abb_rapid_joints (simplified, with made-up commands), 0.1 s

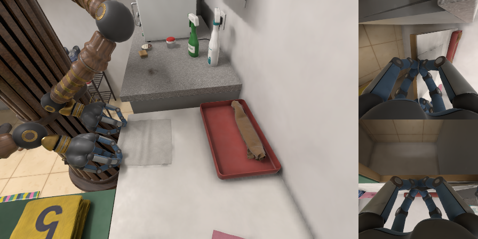R joints 94 71 -141 142 1 -46 11, 460 -226 834, 63 31 -71, 15 85 50, 7, tips 0 -13 176, 11 -2 175, -1 13 176, -11 1 175. L joints -28 86 -135 118 62 -107 47, 378 -57 832, 72 33 -61, 10 82 56, 4, tips 0 13 175, 11 -1 174, 1 -11 174, -10 2 173. Torso joints 348. Base. Camera 834 -444 1419, -26 62 -74, 94 33 -5
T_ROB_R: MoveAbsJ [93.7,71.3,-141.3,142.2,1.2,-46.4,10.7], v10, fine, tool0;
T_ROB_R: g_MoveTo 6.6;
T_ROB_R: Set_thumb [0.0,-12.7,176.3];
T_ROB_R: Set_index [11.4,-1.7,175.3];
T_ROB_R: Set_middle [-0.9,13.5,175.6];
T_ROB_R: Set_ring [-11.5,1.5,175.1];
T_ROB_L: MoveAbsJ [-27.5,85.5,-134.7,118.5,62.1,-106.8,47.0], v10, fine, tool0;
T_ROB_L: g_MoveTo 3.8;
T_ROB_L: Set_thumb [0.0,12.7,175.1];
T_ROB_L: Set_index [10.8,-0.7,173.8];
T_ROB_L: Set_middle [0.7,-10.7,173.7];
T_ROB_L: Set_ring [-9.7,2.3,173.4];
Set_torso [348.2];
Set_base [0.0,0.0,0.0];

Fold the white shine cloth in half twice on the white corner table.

T_ROB_R: MoveAbsJ [91.7,72.2,-139.7,142.6,4.2,-47.9,11.1], v80, fine, tool0;
T_ROB_R: g_MoveTo 0.0;
T_ROB_R: Set_thumb [0.0,-9.4,174.4];
T_ROB_R: Set_index [4.4,0.2,171.3];
T_ROB_R: Set_middle [-0.1,6.7,172.1];
T_ROB_R: Set_ring [-6.3,-0.4,171.6];
T_ROB_L: MoveAbsJ [-25.5,86.6,-133.7,119.9,62.1,-105.1,46.0], v80, fine, tool0;
T_ROB_L: g_MoveTo 0.0;
T_ROB_L: Set_thumb [0.0,0.7,167.1];
T_ROB_L: Set_index [-7.1,0.2,161.7];
T_ROB_L: Set_middle [-0.2,7.3,161.7];
T_ROB_L: Set_ring [8.2,0.3,161.4];
Set_base [0.0,0.1,0.0];
